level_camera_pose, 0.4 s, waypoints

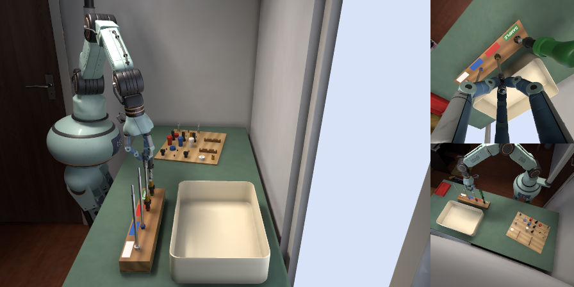R -221 504 1007, 12 99 5, 92 -12 36, 10, tips 0 -13 146, 11 6 146, -12 6 147. Base. Camera 776, 1 41 91, 100 -3 0
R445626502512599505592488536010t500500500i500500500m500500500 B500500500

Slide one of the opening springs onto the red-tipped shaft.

R444637501535593514586462534000t500505498i493496497m507495496
